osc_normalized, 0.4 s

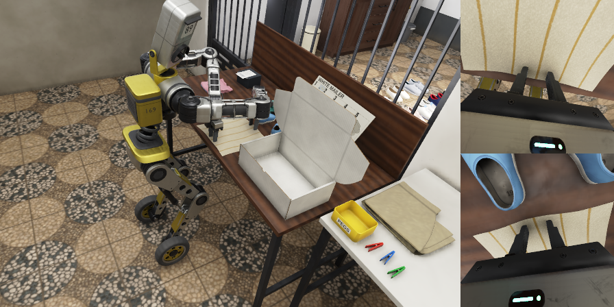R 495 -87 796, 0 0 -100, -3 -100 0, 37. L 246 -83 796, 0 0 -100, -2 -100 0, 37. Base. Camera -437 -1236 1824, 44 63 -64, 86 -51 8

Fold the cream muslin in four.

[0.000, -0.001, -0.028, 0.000, 0.000, 0.000, 0.33, 0.000, 0.002, -0.028, 0.000, -0.001, -0.006, 0.32, 0.000, 0.000, 0.000]
